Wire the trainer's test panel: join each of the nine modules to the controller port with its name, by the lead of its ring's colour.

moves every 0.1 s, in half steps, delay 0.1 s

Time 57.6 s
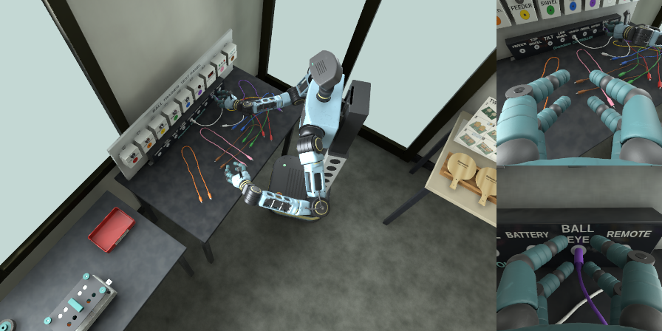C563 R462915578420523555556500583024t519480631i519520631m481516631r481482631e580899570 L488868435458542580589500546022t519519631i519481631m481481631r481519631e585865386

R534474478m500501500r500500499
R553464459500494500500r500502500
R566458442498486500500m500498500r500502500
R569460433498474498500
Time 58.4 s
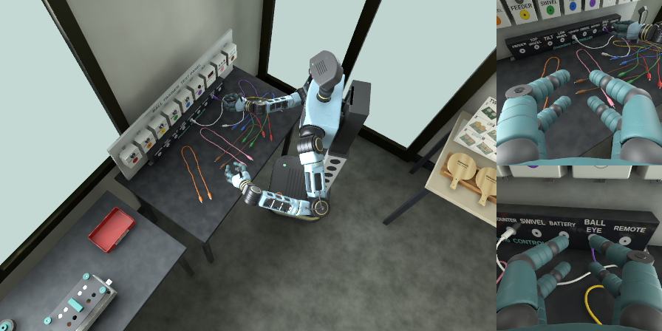C563 R476907563411525538540500592022t519480631i519519631m481520631r481481631e593901573 L488868435458542580589500546022t519519631i519481631m481481631r481519631e585865386

R543496433498450496500
R541498433498450496500
R539504430500452496500
R535510428500452496500e512480555
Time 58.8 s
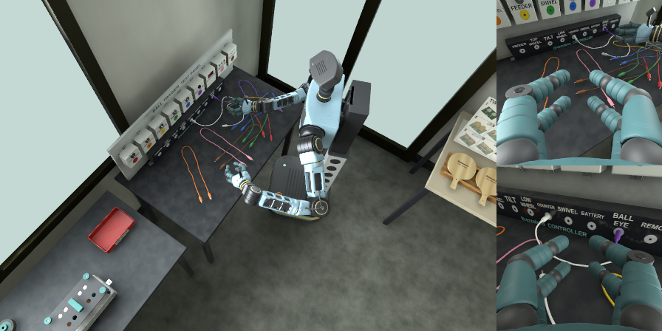C563 R483906552405528515515500599022t519480631i519519631m481519631r481481631e600900581 L488868435458542580589500546022t519519631i519481631m481481631r481519631e585865386

R531520428500454494500e503482550
R514534439500460496500e491486538
R499544456500470496500e484490523
R492538473
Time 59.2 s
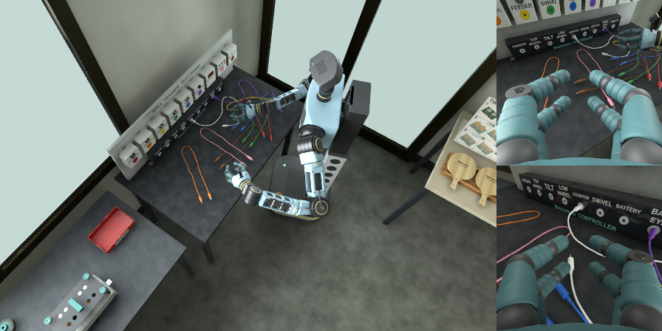C563 R486909541405530493493500600022t519480631i519519631m481519631r481481631e602898588 L488868435458542580589500546022t519519631i519481631m481481631r481519631e585865386

R495524488498490498500
R498510496
hold
hold
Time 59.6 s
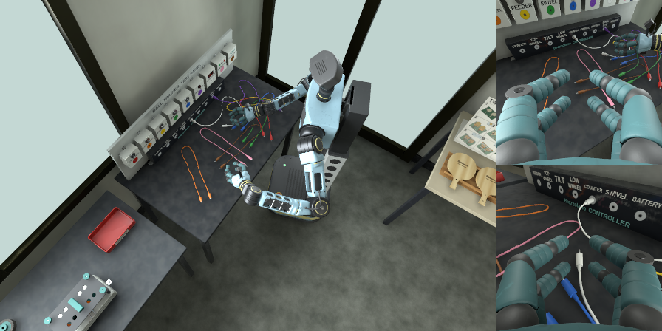C563 R485913538406531487487500599022t519480631i519519631m481519631r481481631e600897589 L488868435458542580589500546022t519519631i519481631m481481631r481519631e585865386

hold
R494514500t500503499i500496499m500496499r500504499
R484528499t500511496i500485495m500485495r500515495
R476540496t500505498i500494498m500494498r500506498
R474546496502500500500t500511496i500484494m500485494r500516494
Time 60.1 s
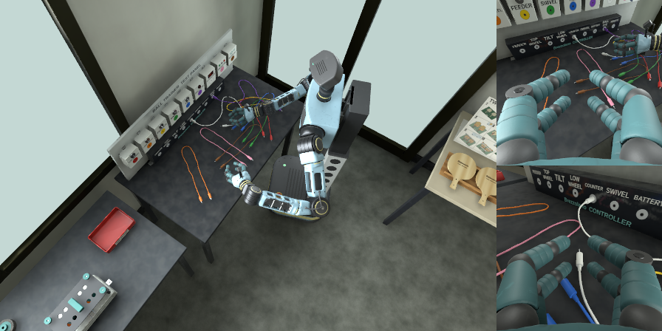C563 R484915538406531487486500599014t519484630i519515630m481515630r481485630e599897588 L488868435458542580589500546022t519519631i519481631m481481631r481519631e585865386

R476544496t500495503i500506503m500506503r500494503
R480538497
R484532499t500493503
R488526499e491504487
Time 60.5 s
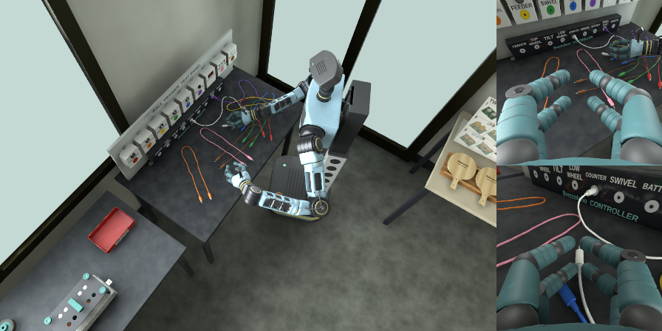C563 R480922538406531487486500599009t519486631i519511630m481512630r481488630e597899584 L488868435458542580589500546022t519519631i519481631m481481631r481519631e585865386

Re492502493
Rr500499500
Ri500501500r500499500
hold
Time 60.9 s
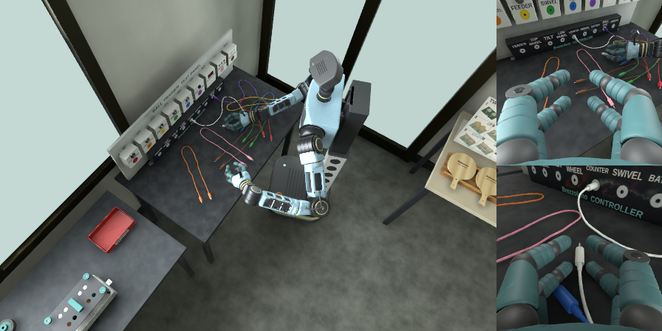C563 R478925537406531487486500599016t519483631i519516631m481516631r481483631e596899582 L488868435458542580589500546022t519519631i519481631m481481631r481519631e585865386

hold
Rm500501500
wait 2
Rr500499500
Rm500501500
Rt500503500i500497500m500498500r500502500
Rt500506500i500495500m500496500r500505500
Ri500495500m500495500
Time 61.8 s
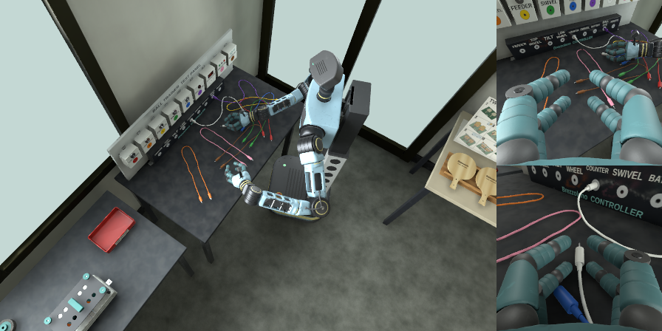C563 R478925537406531487486500599016t519484631i519516631m481516631r481483631e596899582 L488868435458542580589500546022t519519631i519481631m481481631r481519631e585865386

Rt500506500i500495500m500495500r500505500
Rt500506500i500495500m500495500r500501500
Rt500506500i500495500m500495500
Rt500506500i500495500m500495500
